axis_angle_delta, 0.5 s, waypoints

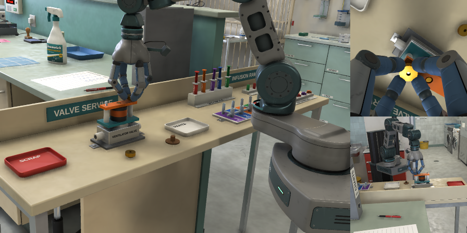R 554 -205 134, 0 0 -100, 82 57 0, 21, tips 0 -20 156, 20 0 156, 0 20 156, -20 0 156. Base. Camera 437 852 439, -1 -94 -33, -100 -1 6

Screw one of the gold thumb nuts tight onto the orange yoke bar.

position: -0.1 0.0 0.0; rotation: 0.00 -0.01 -1.00 68.9; gripper: 0.6; thumb: 0.0 1.1 -0.5; index: -1.9 0.0 -1.0; middle: 0.0 -1.7 -0.9; ring: 1.7 0.0 -0.9
base: 0.0 0.0 0.0
